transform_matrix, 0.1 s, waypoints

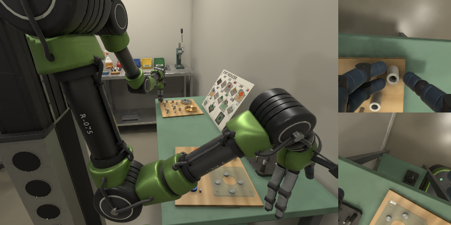R 514 -280 172, 17 -3 -98, -91 -38 -15, 126, tips 0 -75 146, 12 74 147, -12 74 147. L 320 802 38, 0 0 -100, 10 100 0, 20, tips 0 19 145, 12 -18 146, -12 -18 146. Base. Camera 191 -540 515, 13 90 -41, 99 -16 -3
right matrix: 0.367 -0.914 0.171 0.514 -0.926 -0.377 -0.026 -0.280 0.089 -0.149 -0.985 0.172; gripper: 0.126; thumb: 0.000 -0.075 0.146; index: 0.012 0.074 0.147; middle: -0.012 0.074 0.147
left matrix: -0.995 0.097 0.000 0.320 0.097 0.995 0.002 0.802 0.001 0.002 -1.000 0.038; gripper: 0.020; thumb: 0.000 0.019 0.145; index: 0.012 -0.018 0.146; middle: -0.012 -0.018 0.146
base: 0.000 0.000 0.000

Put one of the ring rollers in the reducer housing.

right matrix: 0.381 -0.909 0.167 0.514 -0.920 -0.390 -0.024 -0.279 0.087 -0.145 -0.986 0.172
left matrix: -0.995 0.097 0.000 0.321 0.097 0.995 0.003 0.802 0.000 0.003 -1.000 0.038; gripper: 0.015; thumb: 0.000 0.015 0.145; index: 0.012 -0.014 0.146; middle: -0.012 -0.014 0.146
